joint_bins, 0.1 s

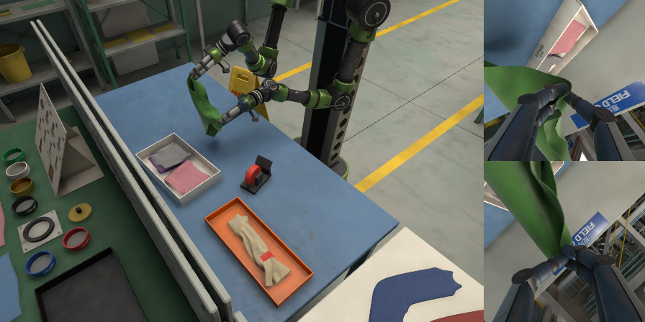R joints -23 22 122 -37 -100 -40, 671 -72 339, 94 21 -26, 1 77 63, 0, tips 0 -2 142, 12 5 145, -12 5 145. L joints -24 0 112 -71 -40 -78, 648 62 187, 88 -22 -42, 46 62 64, 0, tips 0 5 146, 12 -3 147, -12 -4 147. Torso joints 578. Base. Camera 1140 888 944, -40 -57 -72, -80 60 -3

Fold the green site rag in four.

132 126 130 139 126 133 0 128 128 128 128 128 128 128 128 128 129 128 131 133 130 116 0 128 128 128 128 128 128 128 128 128 128 128 128 128
